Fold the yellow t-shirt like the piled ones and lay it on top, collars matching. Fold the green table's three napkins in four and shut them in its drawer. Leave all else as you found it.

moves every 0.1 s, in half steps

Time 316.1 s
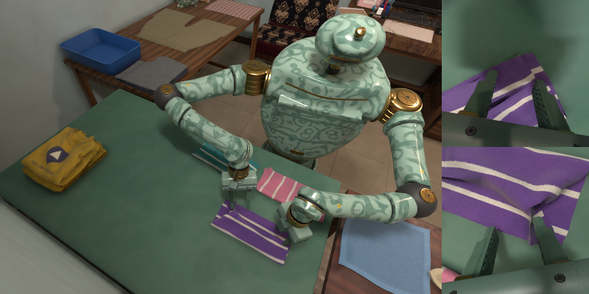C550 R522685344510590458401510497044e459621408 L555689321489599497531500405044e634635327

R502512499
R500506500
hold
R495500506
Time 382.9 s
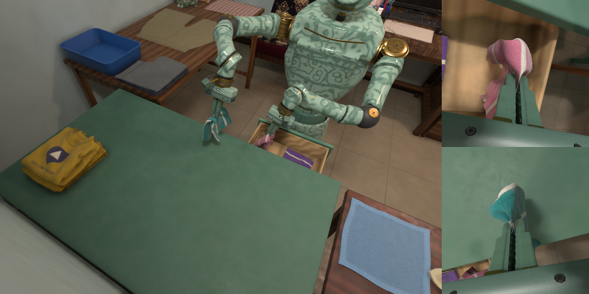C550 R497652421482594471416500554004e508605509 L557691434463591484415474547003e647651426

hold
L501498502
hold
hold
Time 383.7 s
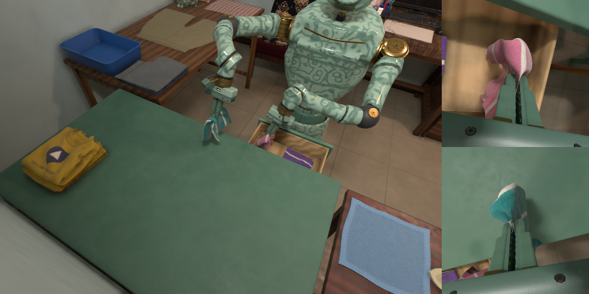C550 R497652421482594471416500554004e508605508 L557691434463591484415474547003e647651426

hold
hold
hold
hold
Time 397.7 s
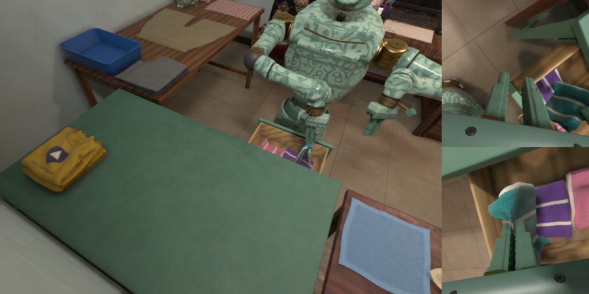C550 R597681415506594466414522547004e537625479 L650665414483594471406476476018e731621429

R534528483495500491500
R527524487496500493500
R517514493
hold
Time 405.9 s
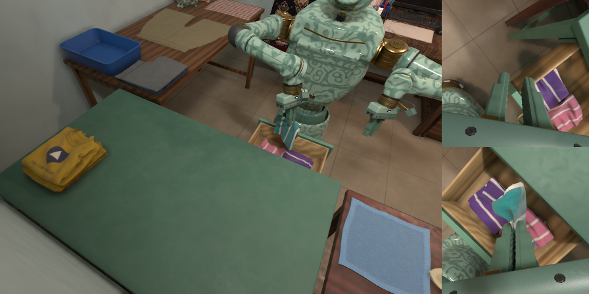C550 R571657420516594471413500450004e520606493 L650665414483594471406476476018e731621429

R468496495500472500500
R464494492500472500500
R463494491499472498500
R462496489499470498500
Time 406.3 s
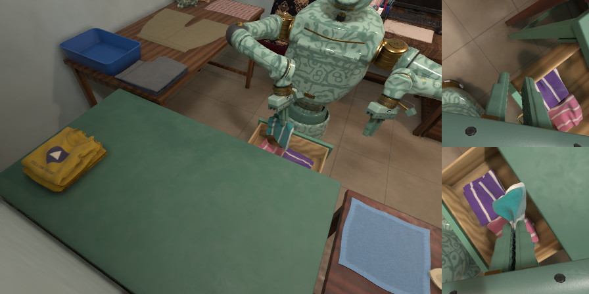C550 R564656418523594475425501433004e518607495 L650664414483594471406476476018e731621429

R462498489498470501500
R461496487498472501500
R461496487500472500500
R460498485500472500500
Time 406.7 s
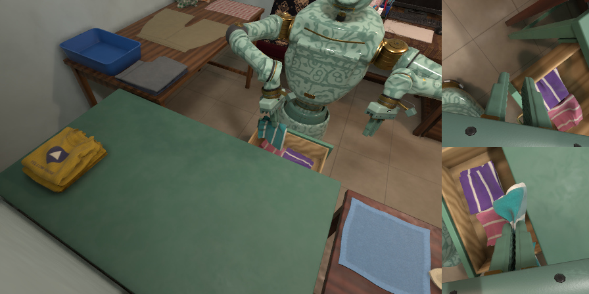C550 R555656415528594480441500419004e518608494 L650664414483594471406476476018e731621429

R463500486498474501500
R476498493498482501500
R490498499
hold
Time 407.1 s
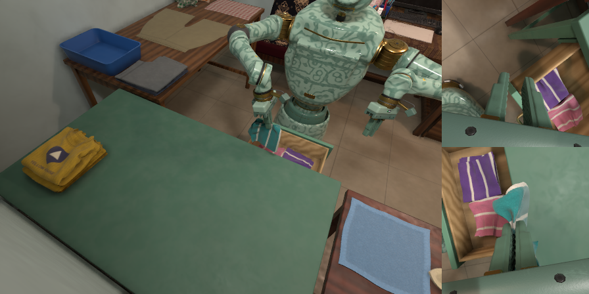C550 R550656413530594483452500412004e519608493 L650664414483594471406476476018e731621429

hold
hold
hold
hold
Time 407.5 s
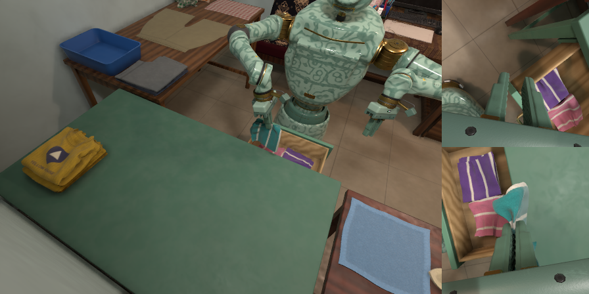C550 R550656413530594483452500412004e519608493 L650665414483594471406476476018e731621429

hold
hold
hold
hold
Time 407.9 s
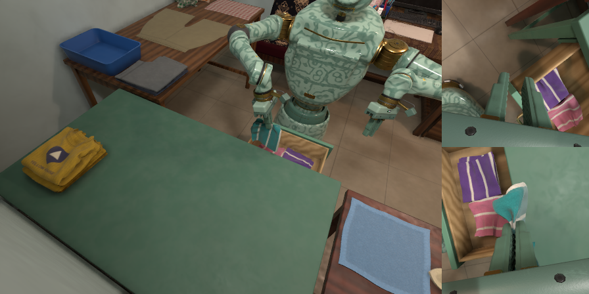C550 R550656413530594483452500412004e519608493 L650665414483594471406476476018e731621429

hold
hold
hold
hold
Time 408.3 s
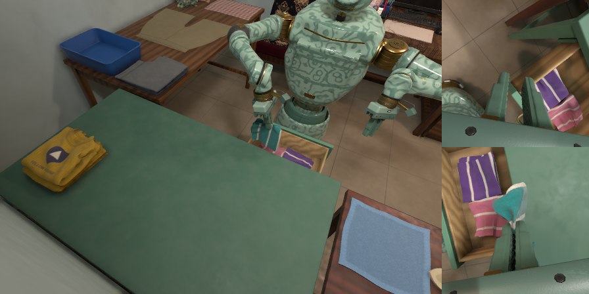C550 R550656413530594483452500412004e519608493 L650665414483594471406476476018e731621429

hold
hold
hold
hold
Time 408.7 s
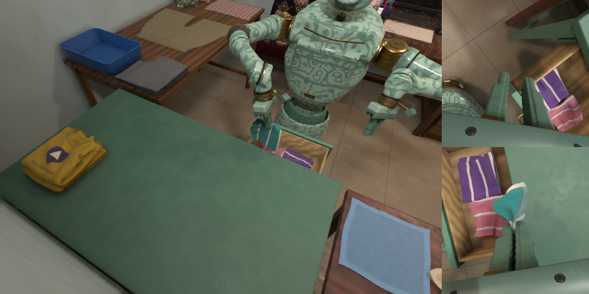C550 R550656413530594483452500412004e519608493 L650665414483594471406476476018e731621429

hold
hold
hold
hold
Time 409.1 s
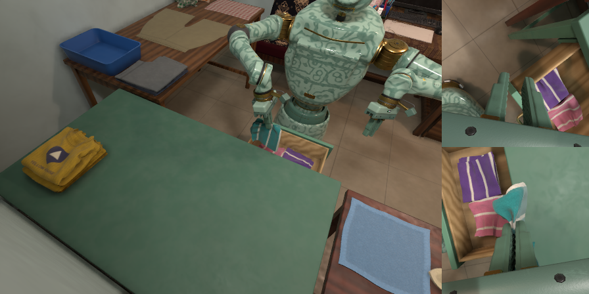C550 R550656413530594483452500412004e519608493 L650665414483594471406476476018e731621429

hold
hold
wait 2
R503506505
R506516511
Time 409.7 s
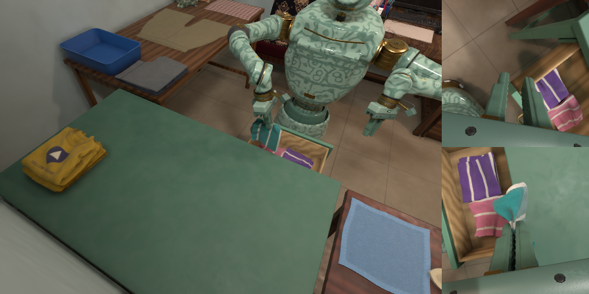C550 R550656414530594483452500412004e519608493 L650665414483594471406476476018e731621429

R507524512
R505528509
R503532505
R502534504
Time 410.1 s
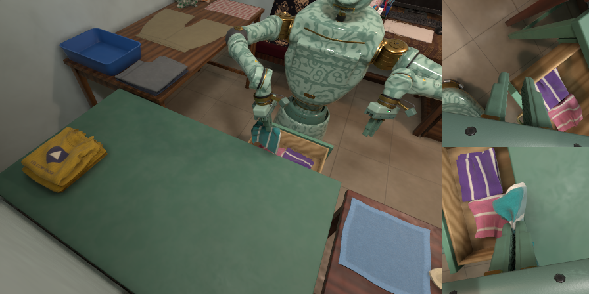C550 R551662415530594483452500412004e518611494 L650665414483594471406476476018e731621429

R498534501
R495532496
R495526491
R495522491
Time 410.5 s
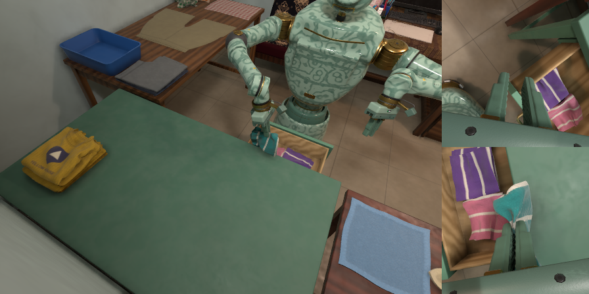C550 R551669414530594483452500412004e518615493 L650665414483594471406476476018e731621429

R497510495
hold
hold
hold
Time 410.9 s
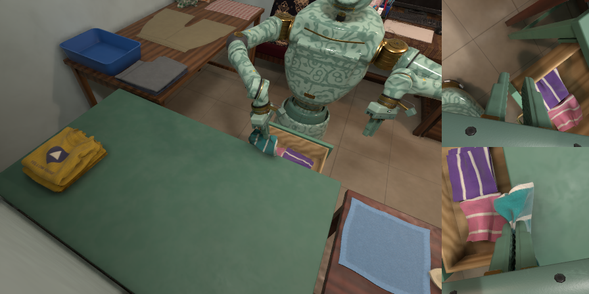C550 R550671414530594483452500412004e519616493 L650664414483594471406476476018e731621429

R500500500
hold
hold
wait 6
R499506498
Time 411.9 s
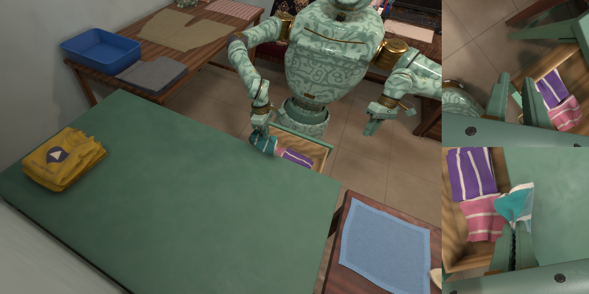C550 R550671413530594483452500412004e519616493 L650664414483594471406476476018e731621429

R497514495
R494522489
R492524486
R491526484
